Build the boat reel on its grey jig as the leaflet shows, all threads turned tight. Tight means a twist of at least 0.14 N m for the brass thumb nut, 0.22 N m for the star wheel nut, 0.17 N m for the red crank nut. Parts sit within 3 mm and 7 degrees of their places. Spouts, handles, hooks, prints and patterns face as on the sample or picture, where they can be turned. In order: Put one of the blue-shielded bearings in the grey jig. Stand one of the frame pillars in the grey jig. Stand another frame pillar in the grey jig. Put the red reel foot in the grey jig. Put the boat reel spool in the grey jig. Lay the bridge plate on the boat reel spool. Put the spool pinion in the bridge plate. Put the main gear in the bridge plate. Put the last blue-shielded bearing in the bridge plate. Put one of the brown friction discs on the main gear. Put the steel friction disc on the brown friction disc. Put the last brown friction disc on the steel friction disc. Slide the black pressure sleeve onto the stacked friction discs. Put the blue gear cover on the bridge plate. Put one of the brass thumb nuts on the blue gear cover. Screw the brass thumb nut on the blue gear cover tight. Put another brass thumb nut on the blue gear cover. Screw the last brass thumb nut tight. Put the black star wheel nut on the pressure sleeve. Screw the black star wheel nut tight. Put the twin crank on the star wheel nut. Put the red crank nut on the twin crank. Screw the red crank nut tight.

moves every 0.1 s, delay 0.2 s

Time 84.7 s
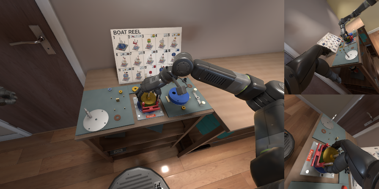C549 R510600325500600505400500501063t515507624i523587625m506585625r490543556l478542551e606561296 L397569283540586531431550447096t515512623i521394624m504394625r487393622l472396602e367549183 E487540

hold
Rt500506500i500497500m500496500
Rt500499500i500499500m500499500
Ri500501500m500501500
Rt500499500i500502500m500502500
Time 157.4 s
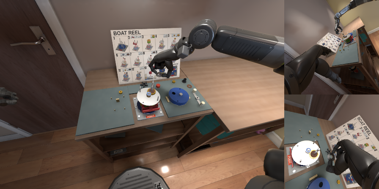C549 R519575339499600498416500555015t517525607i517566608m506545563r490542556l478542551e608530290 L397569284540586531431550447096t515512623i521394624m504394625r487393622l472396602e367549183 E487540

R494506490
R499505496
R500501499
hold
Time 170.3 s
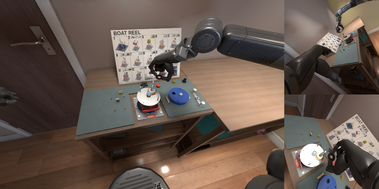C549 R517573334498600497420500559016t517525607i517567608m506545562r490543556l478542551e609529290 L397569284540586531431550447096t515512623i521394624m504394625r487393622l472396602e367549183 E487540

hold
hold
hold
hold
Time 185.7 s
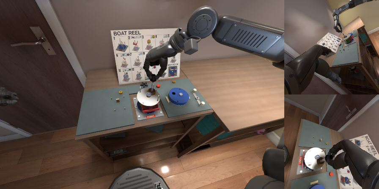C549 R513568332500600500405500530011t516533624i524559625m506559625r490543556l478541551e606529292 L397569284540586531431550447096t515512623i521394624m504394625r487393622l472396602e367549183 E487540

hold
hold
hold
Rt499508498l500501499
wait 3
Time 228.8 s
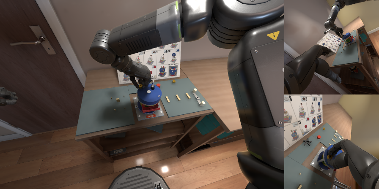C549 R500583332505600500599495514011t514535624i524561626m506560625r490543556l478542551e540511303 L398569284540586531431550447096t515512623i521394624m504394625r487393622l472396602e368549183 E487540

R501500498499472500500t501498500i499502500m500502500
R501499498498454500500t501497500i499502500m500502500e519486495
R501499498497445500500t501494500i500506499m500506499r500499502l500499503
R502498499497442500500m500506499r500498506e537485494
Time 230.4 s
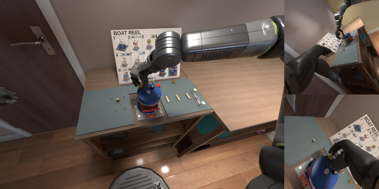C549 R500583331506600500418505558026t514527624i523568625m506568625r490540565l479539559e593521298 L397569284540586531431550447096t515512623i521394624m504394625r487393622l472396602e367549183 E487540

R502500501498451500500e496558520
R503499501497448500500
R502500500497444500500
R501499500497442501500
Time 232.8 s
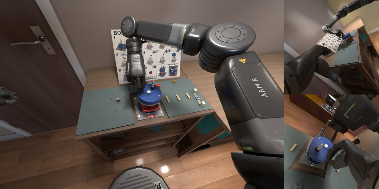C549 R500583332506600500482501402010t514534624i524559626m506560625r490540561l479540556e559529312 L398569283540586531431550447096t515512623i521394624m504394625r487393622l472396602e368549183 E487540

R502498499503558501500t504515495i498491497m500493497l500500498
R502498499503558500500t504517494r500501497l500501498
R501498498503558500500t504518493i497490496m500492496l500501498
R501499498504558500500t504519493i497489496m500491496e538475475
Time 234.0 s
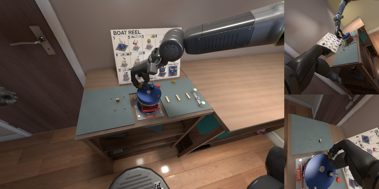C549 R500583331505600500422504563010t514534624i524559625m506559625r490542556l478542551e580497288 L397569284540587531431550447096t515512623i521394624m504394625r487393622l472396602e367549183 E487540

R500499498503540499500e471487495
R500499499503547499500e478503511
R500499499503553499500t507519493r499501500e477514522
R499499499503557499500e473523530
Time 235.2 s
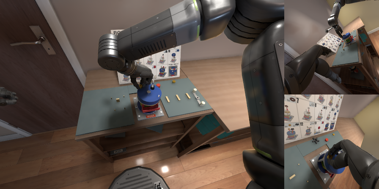C549 R500583332504600501588496548010t515535624i524559626m506560625r489543556l478542551e544508302 L397569284540587531431550447096t515512623i521394624m504394625r487393622l472396602e367549183 E487540

Rt500499500i500501500m500501500
R500499499499498499500t500498500i500502500m500501500
R500499498498472500500t501498500m500502500
R501499498498454500500t501497500i499503500m500502500
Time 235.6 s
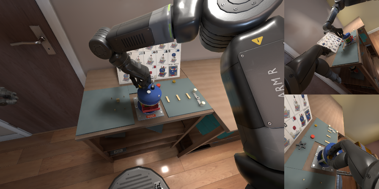C549 R500583332505600500600495501013t514533624i524561626m506562626r489543556l478542551e539511302 L398569284540587531431550447096t515512623i521394624m504394625r487393622l472396602e368549183 E487540

R502498498498445501500t501495500i499506499m500506499r500498503l500499503e529485495
R502499499497442500500i499506499m500506499r500499503
R502498499497442500500t500497501i500503500m500503500r500498506l501498506e541490495
R502500499497443500500r500500504l501500503
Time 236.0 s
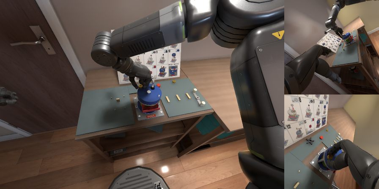C549 R500583332505600500582496558022t515529624i524566625m506566625r490542558l478541552e550506301 L398569284540586531431550447096t515512623i521394624m504394625r487393622l472396602e368549183 E487540

R502498499497443501500t500499500r500500502l500500503
R502499499497443500500r500500502l500500502e557509497
R502499499497442500500
R502499499497442500500r500500502e556520494
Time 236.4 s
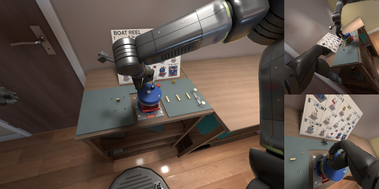C549 R500583331505600499509500600026t515527624i524568626m506568625r490541563l478540557e570507300 L398569284540586531432550447096t515512623i521394624m504394625r487393622l472396602e368549183 E487540

R502499500497444501500r500500502l501500501
R502499500497448501500e541524495
R502499501497452501500r500499501
R502499501497455501500r500499501l500499501
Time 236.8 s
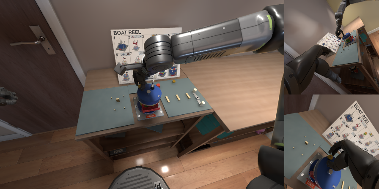C549 R500583331506600500446503584026t515527624i524568626m506568625r490541565l478540559e589515298 L397569283540586531432550447096t515512623i521394624m504394625r487393622l472396602e367549183 E487540

R502500501498456501500e515542510
R502499501498454500500e507555516
R502500501498450500500e495560521
R502500501497447500500
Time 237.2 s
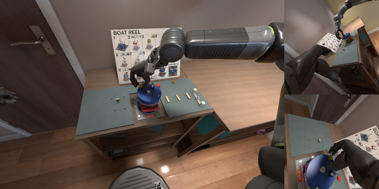C549 R500583332506600500405505531026t515527624i524568626m506568625r490540566l478539560e595530301 L397569284540586531432550447096t515512623i521394624m504394625r487393622l472396602e367549183 E487540

R501500501497444501500
R500498500497443501500
R500499500497442501500
R500500500498442500500e450502516
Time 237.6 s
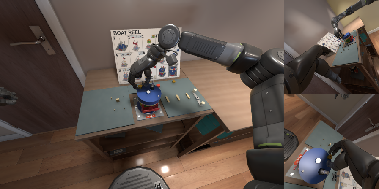C549 R500583332505600500405505469026t515527624i524568626m506568625r490540566l478539560e586544308 L397569284540587531431550447096t515512623i521394624m504394625r487393622l472396602e367549183 E487540

R500500500498441500500
R500498500498443500500e444493510
R500499499498447499500e448491506
R501499500498452499500i500499500e455481501
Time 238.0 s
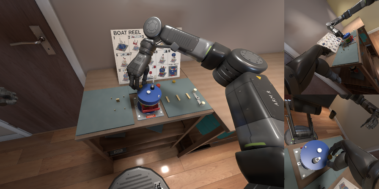C549 R500583332504600499461501408026t515527624i524568626m506568625r490540566l478539560e566545314 L397569283540587531431550447096t515512623i521394624m504394625r487393622l472396602e367549183 E487540

R501499499499457499500t500504500i500495500m501495500e462468496
R501498500499462500500i500495500e467461492
R502498500499474500500t500504500i500494500m500495500e476466491
R502499500499487500500t500503500i500494500m500495500
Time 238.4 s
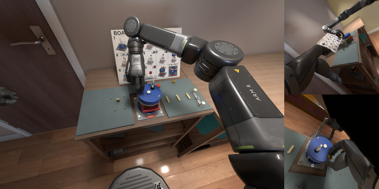C549 R500583332505600500519499402019t515529624i524564626m507564625r490540566l478539560e551535313 L398569283540586531431550447096t515512623i521394624m504394625r487393622l472396602e368549183 E487540

R502500500500496500500t500503500i500494500m500495500
Rt500503500i500499499m500500499
R501500500t501500500i499496499m500498499
R501500500501503500500t501508498i499493498m499494498r500500499l501501499
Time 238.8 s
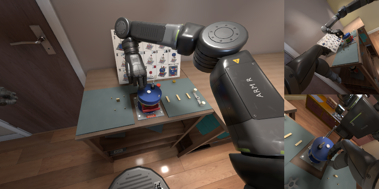C549 R500583332505600499531498405014t515532624i524560626m507561626r490540566l478539560e548530312 L398569283540586531431550447096t515512623i521394624m504394625r487393622l472396602e368549183 E487540

R501499500501514500500t502516495i498489497m499490497r500500497l501500497
R501499500502527500500t502520492i498487495m499489495l501500497
R502499500503542500500t502519493r500500497l501500497e531498500
R502499500503552501500t503519493i497487495m500489495r500500497l501501497e543493497
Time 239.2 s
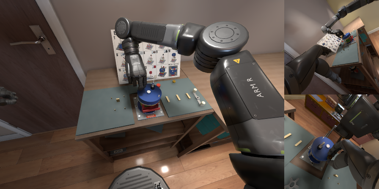C549 R500583332506600500515499401010t515534624i524559626m506559625r490540564l479539557e551530312 L398569283540586531432550447096t515512623i521394624m504394625r487393622l472396602e368549183 E487540

R502499499503558501500e552495495
R502499499503559501500r500500497l500500498e558507494
R502499499503558500500l500500498
R502498499503558500500i497488496m500490496r500501497l500500498
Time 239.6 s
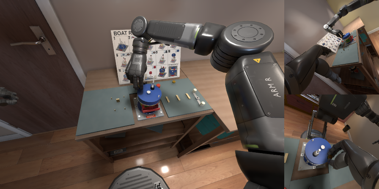C549 R500583332506600500446503416009t514534624i525558625m506559625r490540560l479540554e569530311 L398569283540586531432550447096t515512623i521394624m504394625r487393622l472396602e368549183 E487540

R501499499504558500500e546484478
R501499498504558501500r500501498l500501498
R501499498504556501500e528466473
R501499498503552501500t504519493m500491496r500501499l500501499
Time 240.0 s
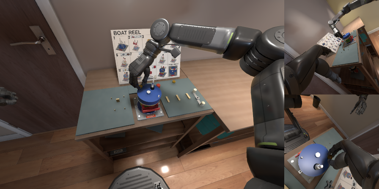C549 R500583332506600500403506477009t514534624i524558626m506559625r490541557l479540552e587525303 L397569283540586531432550447096t515512623i521394624m504394625r487393622l472396602e367549183 E487540

R501499498502547500500t505520493l500501499e496451475
R500499498502544500500r500501499
R500499498502541500500m499490495r499501499e466439471
R500499498502539500500
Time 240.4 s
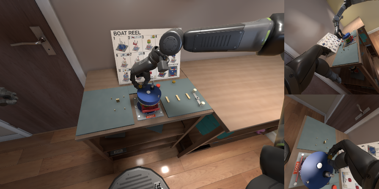C549 R500583332505600500409505540009t513534624i524557626m507559625r490542556l478542551e588509294 L397569284540586531432550447096t515512623i521394624m504394625r487393622l472396602e367549183 E487540

R501499498502538500500e449449471
R501499498502538499500e459469481
R501500498502542499500t507520493r500501500e471489496
R500500499503548499500e478505512
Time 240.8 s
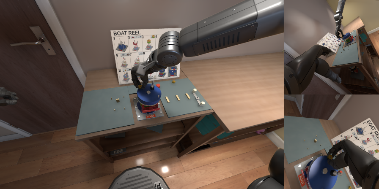C549 R500583332505600500440503580009t512534624i524557626m506559626r489542556l478542550e572490284 L397569284540586531432550447096t515512623i521394624m504394625r487393622l472396602e367549183 E487540

R500500499503555499500e476515523
R500499499503558499500e472524531
R499499499503559499500e463522527
R499499499503558499500e459524525
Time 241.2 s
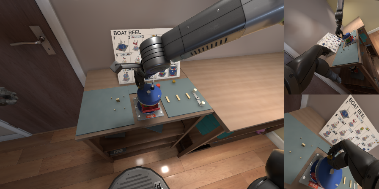C549 R500583332504600500503500600009t514534624i524558626m506559625r490543556l478542550e564494291 L397569284540587531431550447096t515512623i521394624m504394625r487393622l472396602e367549183 E487540

R499499499503559499500e460532527
R499500499502558499500
R500500499502559499500
R499499499502559499500t506519493
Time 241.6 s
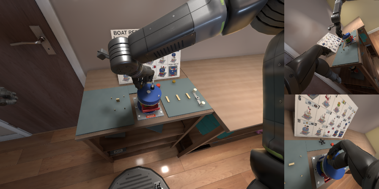C549 R500583332505600501565497576009t514534624i524558626m506559625r490543556l478542550e551505300 L397569284540586531431550447096t515512623i521394624m504394625r487393622l472396602e368549183 E487540

R499499499502553499500t503509497i499494498m500495498
R499499499502543500500t500499500i500499500m500499500
R500499499501521500500i500501500m500501500
R500499499499495500500t500498500m500501499
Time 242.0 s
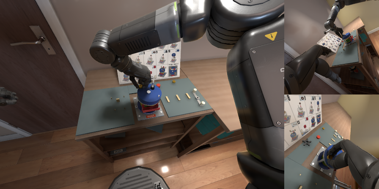C549 R500583332505600501600495507011t513534624i525559626m506560626r490543556l478542550e540511303 L397569284540587531431550447096t515512623i521394624m504394625r487393622l472396602e368549183 E487540

R500500498497469500500t501498500i499502499m500501499
R501499498497453500500t500496500i499503499m500502499e520486495
R502499498497445500500t501494500i500509499m500506499r500499502l500499501
R501498498497443500500i499509500m501506500r500498506l501498505
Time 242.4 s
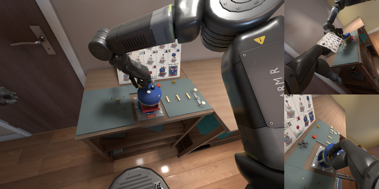C549 R500583332505600500597495525015t514531624i524561626m505562625r490543556l478542550e544509302 L398569284540586531431550447096t515512623i521394624m504394625r487393622l472396602e368549183 E487540

R501499498497442500500i500504500r500499504l501499504e543492496
R502499499497442500500m501501500r500497504l501499506
R503499499497442500500t501500501i500498500m500499500r500498504e554502496
R503499499497442500500l500499504
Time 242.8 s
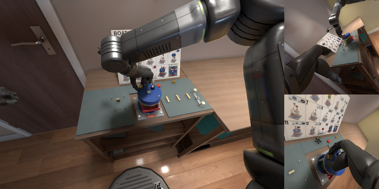C549 R500583332505600500553497585027t514526624i524569625m506568625r490541561l478540555e559505301 L398569284540586531432550447096t515512623i521394624m504394625r487393622l472396602e368549183 E487540

R502499499497442500500l500500502e558516496
R502500499497443500500r500501502
R502499500497445501500e549524494
R502499500497449501500
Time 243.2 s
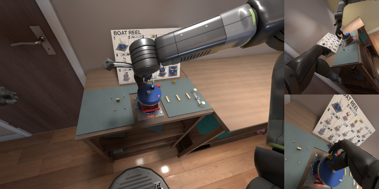C549 R500583331506600500478501598026t515526625i524567625m506567625r490539564l478539559e581511299 L397569284540586531431550447096t515512623i521394624m504394625r487393622l472396602e367549183 E487540

R502499501497452501500
R501499501497454501500
R501499502498456501500e514541510
R502499501498454500500e506554516
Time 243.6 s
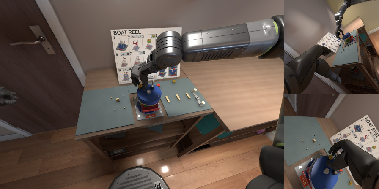C549 R500583331506600500417505556026t515526625i524567625m506567625r490540566l478539559e593521298 L397569283540586531432550447096t515512623i521394624m504394625r487393622l472396602e367549183 E487540

R503500501498451500500e495558520
R503500501497447500500
R501500501497444500500
R500499500497442500500
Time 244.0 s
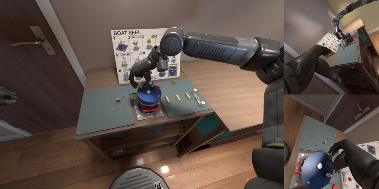C549 R500583332506600500400506496026t515526625i524567625m506567625r490540566l478539559e592540305 L397569284540587531432550447096t515512623i521394624m504394625r487393622l472396602e367549183 E487540

R500499500497442500500
R500499500497441501500e447501517
R500499500498441501500
R500499500498442500500e444494509
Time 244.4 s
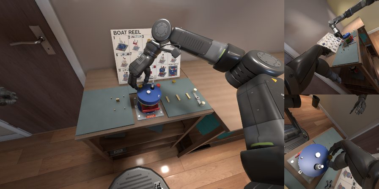C549 R500583332505600500424504435026t515526625i524567625m506567625r490540566l478539559e576545312 L397569283540587531431550447096t515512623i521394624m504394625r487393622l472396602e367549183 E487540

R500500499498441499500e444487505
R500499500498445499500t500505500i500496500m500496500e449470499
R501499500499454499500t500506500i500495500m500495500e458459494
R502498500499466499500t500506500i500495500m500495500e469462491
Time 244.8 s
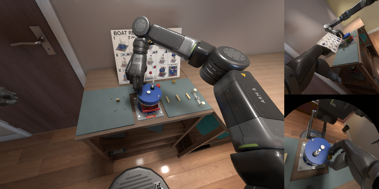C549 R500583332505600499500499400024t515527625i524566625m506566625r490540566l478539559e556540314 L397569283540587531431550447096t515512623i521394624m504394625r487393622l472396602e368549183 E487540

R502499499500482500500t500505500m500495500
Rt500505500i500501500m500495500
Rt500500499m500495500
R502499500t500508498i499495499m500498499
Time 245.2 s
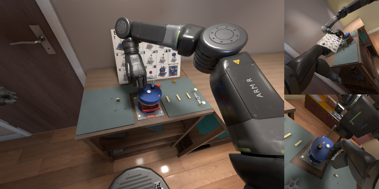C549 R500583332505600500530498405014t515532625i524562626m506561625r490540566l478539559e549530312 L398569283540586531432550447096t515512623i521394624m504394625r487393622l472396602e368549183 E487540

R501499500500501500500t501514495i499492498m500495497r500500497l501500497
R501499500500510500500t501516495i499492498m500494496
R501499500501522500500t501516494m500493496r500500497e512499500
R502499499502537500500t501515495i498492498r500500497l501500498
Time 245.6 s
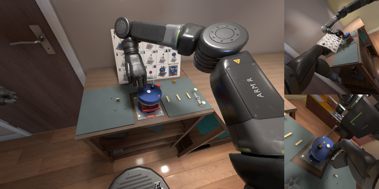C549 R500583332505600500527498404011t515535624i524562625m506560625r490540563l479539557e549531312 L398569283540586531431550447096t515512623i521394624m504394625r487393622l472396602e368549183 E487540

R502499499503547500500m499492497l501500498e536493498
R502499498503554500500t502515495i498492497m499491496r500500497l500500498
R502499499503555500500t503518493i499491497r500501497l500500498e553499493
R502498498503556500500t503520493m500491496l500500498
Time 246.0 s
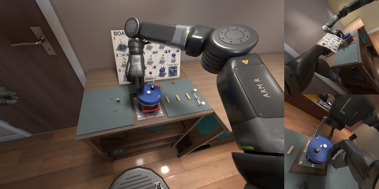C549 R500583332506600500479501402011t514535624i524561625m506560625r490540561l479539555e562529312 L398569283540586531431550447096t515512623i521394624m504394625r487393622l472396602e368549183 E487540

R502498498503556500500t504521492i498491497m500490496r500501498l500501498e552492485
R501498498503557500500t504522492i498491497r500501498l500501498e547483479
R501499498503556501500e539476476
R501499498503555501500m499490495r500501499l500501499
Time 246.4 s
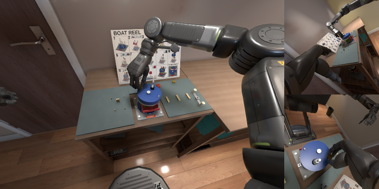C549 R500584332506600500419505442010t514535624i524560625m506560625r490541558l479540553e581527306 L397570284540586531431550447096t515512623i521394624m504394625r487393622l472396602e367549183 E487540

R501499498503553500500t505523491e516459472
R500499498503551500500
R499499497503550499500t506522491r499501499e477434466
R499499498503545499500
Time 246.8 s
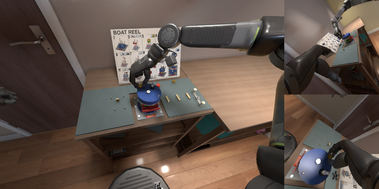C549 R500583332505600499402505519010t513535624i524560625m506559625r490542557l478541551e588512296 L397569283540586531431550447096t515512623i521394624m504394625r487393622l472396602e367549183 E487540

R500499498503538499500e457445469
R500499498502532499500e468467480
R500498499502529500500t509522491i498492497e476481488
R500499499502530499500e478488493
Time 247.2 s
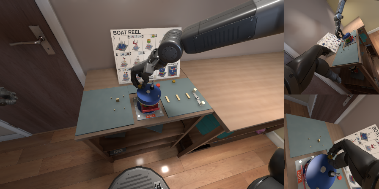C549 R500583331505600500422504562009t512535624i524559625m505560625r490543556l478541551e576493285 L397569284540586531431550447096t515512623i521394624m504394625r487393622l472396602e367549183 E487540

R500499499503536499500e480495500
R500499499503541499500e483504510
R500498500503537499500e486508514
R500498500502528499500t510521492m500488495e487509514
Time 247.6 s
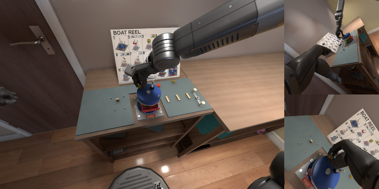C549 R500583331504600499461502592009t512536623i524560625m505561625r490543556l478541551e570491285 L397569283540586531431550447096t515512623i521394624m504394625r487393622l472396602e367549183 E487540

R500498500502522499500e488508512
R500498500501519499500e489508511
R500499500501519499500e488509511
R500499500501519499500t512521492i497490497m500487494e488510511
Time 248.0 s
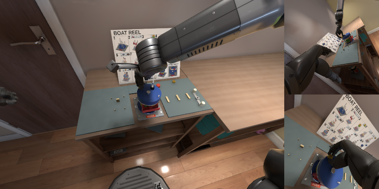C549 R500583331504600500493500600009t512536623i524560625m506561625r490543556l478541551e566494290 L397569284540586531431550447096t515512623i521394624m504394625r487393622l472396602e367549183 E487540

R500498500501517499500e489510511
R501498500501514499500e491509510
R501499500501512499500e492508509
R501499500501512499500e492508508
